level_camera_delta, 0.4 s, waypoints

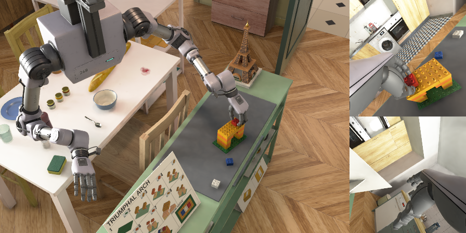R -357 1253 802, -4 71 -70, 47 -61 -64, 96, tips 15 -12 123, 26 105 124, 5 106 125, -16 106 122, -40 102 103. L 267 1435 1331, -1 100 -2, -68 1 73, 29, tips 15 -25 124, 23 -69 125, 5 -69 124, -12 -43 56, -28 -40 51. Base. Camera 2356, -2 72 69, 100 3 0

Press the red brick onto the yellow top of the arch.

R500500500500500500500 L499488499501499501511t500508500i501493500m500492500r500501503l500501502 B500500500
